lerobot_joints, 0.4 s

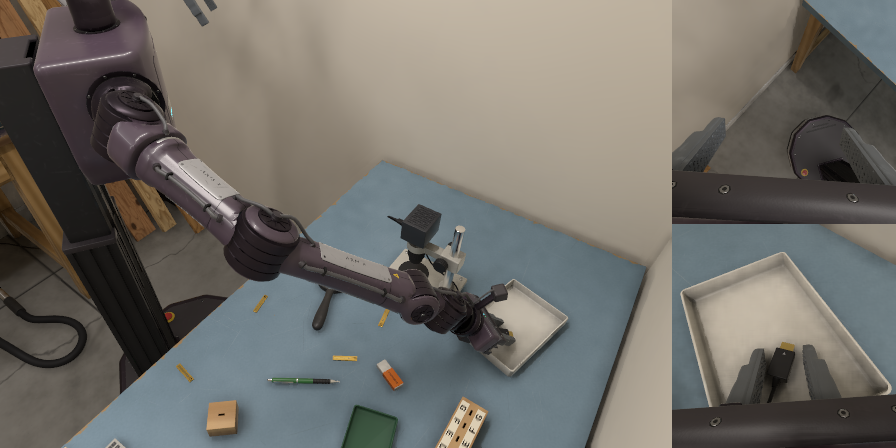R joints 60 58 -94 47 -8 8 -87, 674 -565 24, 76 -5 -65, -7 -100 0, 35. L joints 66 128 -11 142 -79 53 -64, 280 319 424, 40 -17 -90, -32 -95 4, 110. Torso joints 765. Base. Camera 170 -965 859, 24 68 -69, 94 -34 -1
{"right_j1.pos": 60.4, "right_j2.pos": 57.6, "right_j3.pos": -93.6, "right_j4.pos": 47.0, "right_j5.pos": -8.2, "right_j6.pos": 7.9, "right_j7.pos": -87.0, "right_grip.pos": 32, "left_j1.pos": 65.5, "left_j2.pos": 127.7, "left_j3.pos": -11.2, "left_j4.pos": 141.6, "left_j5.pos": -78.5, "left_j6.pos": 52.8, "left_j7.pos": -64.4, "left_grip.pos": 100, "t1.pos": 765.3, "forward.pos": 0.0, "left.pos": 0.0, "turn_left.pos": 0.0}

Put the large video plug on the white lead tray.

{"right_j1.pos": 60.9, "right_j2.pos": 58.6, "right_j3.pos": -93.6, "right_j4.pos": 48.6, "right_j5.pos": -8.6, "right_j6.pos": 7.2, "right_j7.pos": -87.1, "right_grip.pos": 32, "left_j1.pos": 65.6, "left_j2.pos": 127.7, "left_j3.pos": -11.3, "left_j4.pos": 141.6, "left_j5.pos": -78.6, "left_j6.pos": 52.8, "left_j7.pos": -64.4, "left_grip.pos": 100, "t1.pos": 765.4, "forward.pos": 0.1, "left.pos": 0.0, "turn_left.pos": 0.0}
